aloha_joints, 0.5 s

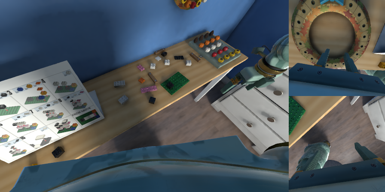R joints 23 103 -29 124 114 -81 52, 355 -446 139, 0 0 -100, 0 -100 0, 110. L joints 113 115 -107 65 119 -99 -5, 159 769 117, 2 0 -100, 23 -97 0, 47. Torso joints 254. Base. Camera 166 -9 529, 47 -6 -88, -13 -99 0
[1.970, 2.004, -1.859, 1.142, 2.077, -1.719, -0.094, 0.42, 0.394, 1.798, -0.505, 2.159, 1.994, -1.416, 0.909, 1.00, 0.254, 0.000, 0.000, 0.000]

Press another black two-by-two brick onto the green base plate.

[1.970, 2.003, -1.860, 1.140, 2.077, -1.719, -0.094, 0.42, 0.392, 1.795, -0.502, 2.158, 1.994, -1.419, 0.911, 1.00, 0.254, -0.033, 0.097, 0.000]
